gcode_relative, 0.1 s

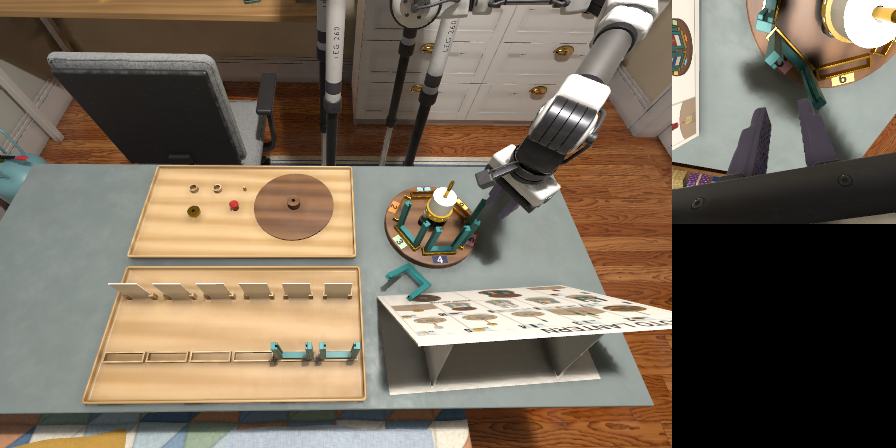R 662 102 961, -4 6 -100, -92 -40 1, 26. Base. Camera 984 -285 1509, -50 9 -86, 14 99 2

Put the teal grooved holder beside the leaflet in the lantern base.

G91 G1 X9.6 Y-25.4 Z0.6 A0.7 B0.5 C0.8 S25.6
